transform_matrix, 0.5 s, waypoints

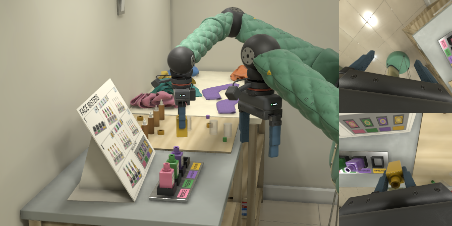R 656 4 131, 0 -1 -100, 22 -98 1, 36. L 395 518 236, 0 0 -100, 57 -82 0, 110. Camera 370 1767 642, 18 -95 -26, -98 -18 -1
right matrix: 0.975 0.221 0.001 0.656 0.221 -0.975 -0.006 0.004 -0.001 0.006 -1.000 0.131; gripper: 0.036
left matrix: 0.824 0.567 0.000 0.395 0.567 -0.824 0.001 0.518 0.001 0.000 -1.000 0.236; gripper: 0.110

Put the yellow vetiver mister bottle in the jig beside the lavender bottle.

right matrix: 1.000 -0.012 0.004 0.647 -0.012 -1.000 -0.002 0.078 0.004 0.002 -1.000 0.113; gripper: 0.001
left matrix: 0.824 0.566 0.001 0.395 0.566 -0.824 0.000 0.518 0.001 0.000 -1.000 0.235
